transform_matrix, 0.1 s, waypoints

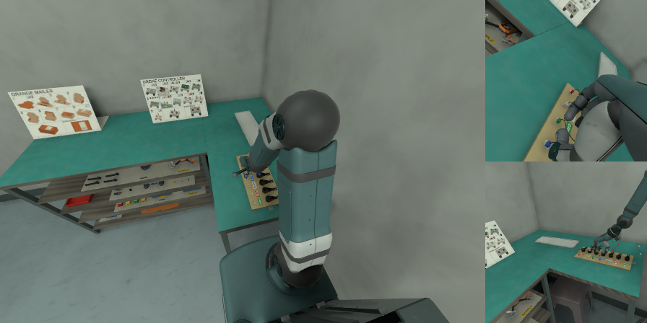R 504 20 79, 3 2 -100, 100 -2 3, 7, tips 17 31 106, 18 62 108, 6 43 74. Base. Head -14 49. Camera 16 154 746, 64 -16 -75, -25 -97 0
matrix: 0.020 0.999 0.025 0.504 1.000 -0.021 0.022 0.020 0.023 0.025 -0.999 0.079; gripper: 0.007; thumb: 0.017 0.031 0.106; index: 0.018 0.062 0.108; middle: 0.006 0.043 0.074
base: 0.000 0.000 0.000
head: -0.251 0.855

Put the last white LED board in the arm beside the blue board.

matrix: 0.020 0.999 0.026 0.504 1.000 -0.021 0.022 0.020 0.023 0.025 -0.999 0.079; middle: 0.006 0.044 0.074
base: -0.036 0.000 0.000
head: -0.258 0.856
